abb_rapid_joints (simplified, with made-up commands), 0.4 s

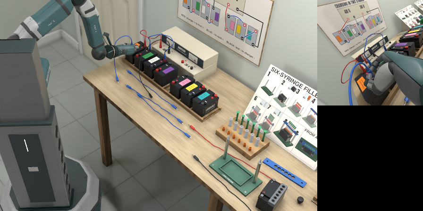R joints 57 56 117 -64 78, 426 -492 910, 89 -28 -36, -31 -95 -3, 0, tips 17 36 105, 18 57 108, 7 45 63. Torso joints 677. Base. Camera -1459 -512 2226, 73 -5 -68, -5 -100 2
MoveAbsJ [56.7,55.5,116.6,-64.3,78.0], v10, fine, tool0;
g_MoveTo 0.0;
Set_thumb [17.1,36.4,105.2];
Set_index [18.5,56.6,107.9];
Set_middle [6.5,45.0,62.8];
Set_torso [676.7];
Set_base [0.0,0.0,0.0];

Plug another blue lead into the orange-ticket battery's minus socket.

MoveAbsJ [56.8,55.5,116.6,-64.4,77.8], v10, fine, tool0;
g_MoveTo 0.3;
Set_thumb [19.6,43.4,102.7];
Set_index [19.5,49.6,103.9];
Set_middle [6.5,45.0,62.2];
Set_base [0.1,0.0,0.0];
